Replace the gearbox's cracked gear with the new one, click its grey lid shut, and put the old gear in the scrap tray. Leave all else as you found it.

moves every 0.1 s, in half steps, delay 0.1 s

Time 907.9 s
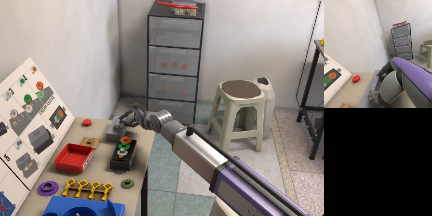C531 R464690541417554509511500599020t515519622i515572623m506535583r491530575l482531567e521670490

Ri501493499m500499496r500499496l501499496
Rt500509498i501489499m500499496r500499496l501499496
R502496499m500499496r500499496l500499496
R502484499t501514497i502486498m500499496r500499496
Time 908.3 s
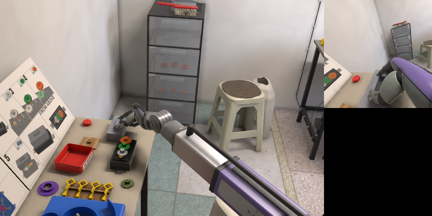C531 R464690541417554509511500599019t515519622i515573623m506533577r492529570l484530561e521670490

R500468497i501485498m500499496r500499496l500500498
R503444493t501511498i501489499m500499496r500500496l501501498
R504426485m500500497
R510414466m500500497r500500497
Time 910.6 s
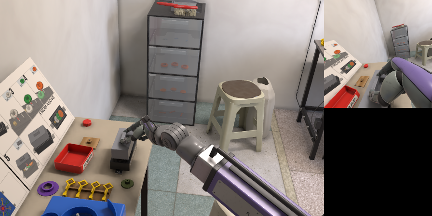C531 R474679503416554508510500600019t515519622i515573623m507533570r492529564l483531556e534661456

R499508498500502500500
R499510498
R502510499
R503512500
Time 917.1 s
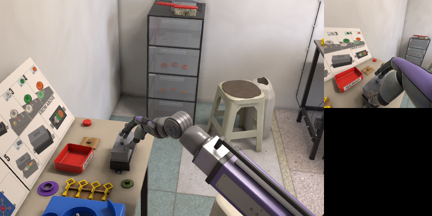C531 R476675492438578494473486595041t515516622i523574623m506571623r491532578l482532570e535651454

R504502471512470475500t500507500i500494500
R503504469512470475500t499504500i500495500
R503504469512472475500t499505500
R503504469512472475500t500503499m500499499
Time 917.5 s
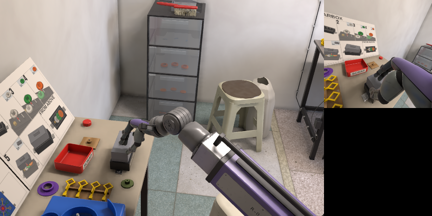C531 R477677485454588490452485587028t515524622i523567623m506566623r491532578l482532570e534647453

R503506469513472474500t501507498i500497499m500497499r500499498l500500499
R503508469512472475500t500503500i501500500m500500499r500500499l500500501
R503510469512472475500i500501500m500501500
R501514467512472475500
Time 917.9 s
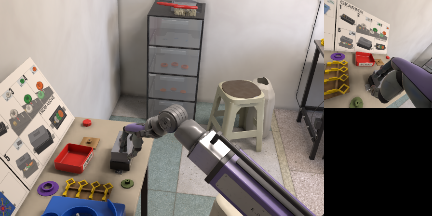C531 R478678479473596491434488574019t515530621i524564623m506565622r491531578l482532569e531644451

R501518467512472475500
R503522469512472475500
R503528473510476479500
R502532479507482483500
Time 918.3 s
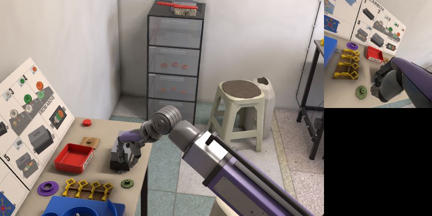C531 R479682472491600496420495559021t515529622i523566623m506566622r491532578l482532570e527644448

R501528487505488489500
R500518493
R502508499
hold
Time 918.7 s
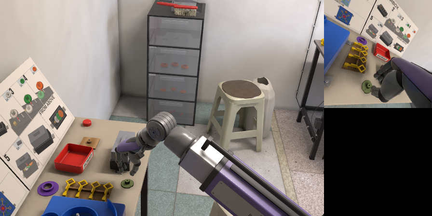C531 R479688469500600500414500551021t515529622i523566623m506566623r491532578l482532570e525647446

R501500502
hold
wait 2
R502510499
R502522499
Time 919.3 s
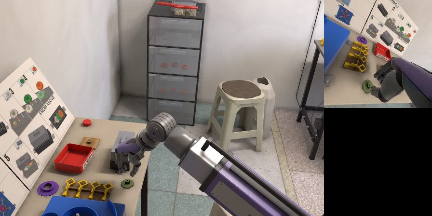C531 R479688470500600500414500552021t515529622i523566623m506566623r491532578l482532570e525647446

R500532500
R500536500
R500532500
R502524499
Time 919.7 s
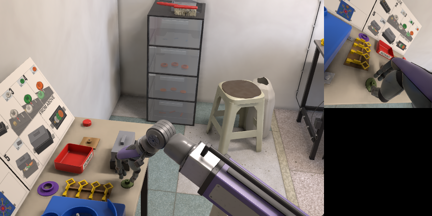C531 R479695469500600500414500552021t515529622i523566623m506566623r491532578l482532570e525652446

R502512499
R500506500
hold
R501500502
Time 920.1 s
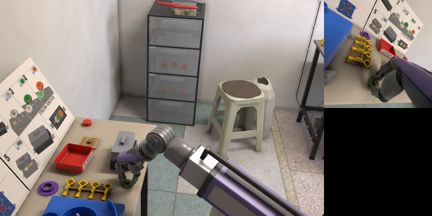C531 R479698469500600500414500552021t515529622i523566623m506566623r491532578l482532570e525655446

Rt500503500i500498500m500499500
Rt500506500i500495500m500496501
Ri500495499m500496500
Rt500505500i500495499m500495500
Rm500495500
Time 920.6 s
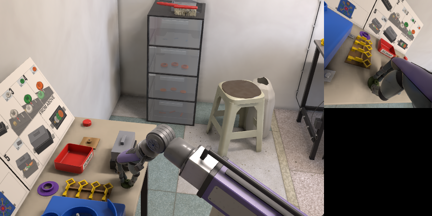C531 R479698469500600500414500552013t515534622i523562623m506563623r491532578l482532570e525655446

Ri500499500
Rt500500499m500499500
hold
Rt500503499i500502500m500498499
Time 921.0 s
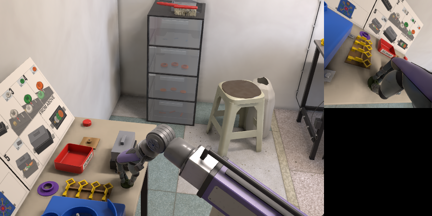C531 R479698469500600500414500552009t515536622i523559622m506559623r491532578l482532570e525655446

Rt500506498i500501500m500496498r500499497l501500498
Rm500496499r500499496l501500497
Rr500499496l501499497
Rt500504499r500499496l501500497
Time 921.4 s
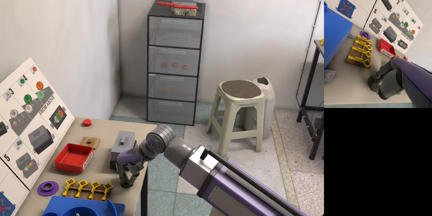C531 R479698469500600500414500552007t515537621i523561622m507559623r492531576l482532568e525655446

Rr500499496l501500497
Rr500499496
hold
R502492499
R502478499
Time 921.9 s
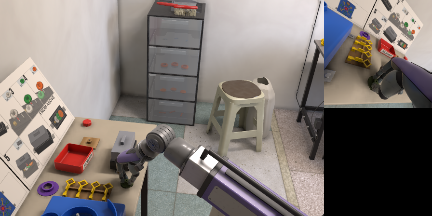C531 R479698469500600500414500552007t516537622i523561622m507559623r492530572l483531564e525655446

R492466506
R474458516
R450458530
R427464542
